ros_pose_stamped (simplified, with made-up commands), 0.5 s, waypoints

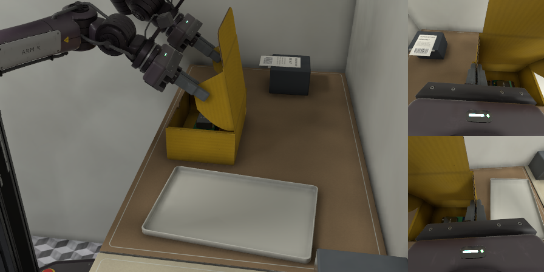R 412 -85 166, 80 -18 -57, -20 -98 2, 2. L 466 124 164, 78 -24 -57, -30 -95 -1, 2. Base. Camera 336 -977 593, 7 86 -51, 100 -9 -1
right_pose: {position: {x: 0.4120, y: -0.0846, z: 0.1659}, orientation: {x: 0.881, y: -0.086, z: 0.461, w: 0.055}}
right_gripper: {position: 0.0023}
left_pose: {position: {x: 0.4660, y: 0.1236, z: 0.1642}, orientation: {x: 0.876, y: -0.137, z: 0.458, w: 0.068}}
left_gripper: {position: 0.0023}
base: {forward: 0.0000, left: 0.0000, turn_left: 0.000}

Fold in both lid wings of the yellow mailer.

right_pose: {position: {x: 0.3908, y: -0.0743, z: 0.1396}, orientation: {x: 0.791, y: -0.119, z: 0.594, w: 0.081}}
right_gripper: {position: 0.0035}
left_pose: {position: {x: 0.4429, y: 0.1248, z: 0.1385}, orientation: {x: 0.797, y: -0.081, z: 0.594, w: 0.075}}
left_gripper: {position: 0.0035}
base: {forward: 0.0001, left: 0.0002, turn_left: 0.000}
